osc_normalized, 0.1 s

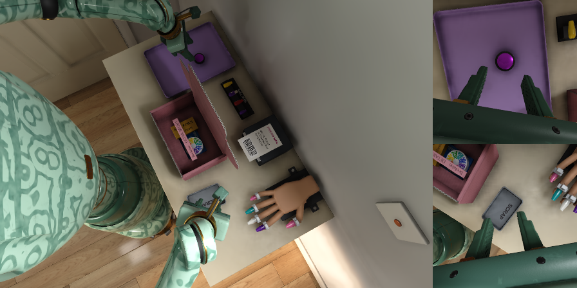R 407 -153 164, 16 29 -94, 86 -51 -1, 37. L 452 352 75, 34 -3 -94, -10 -100 0, 52. Base. Camera 430 -154 897, 4 21 -98, 98 -22 0

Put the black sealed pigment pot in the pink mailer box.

[0.000, 0.000, 0.000, 0.000, 0.000, 0.000, 0.33, 0.031, -0.008, -0.044, 0.000, 0.000, 0.000, 0.05, 0.000, 0.000, 0.000]
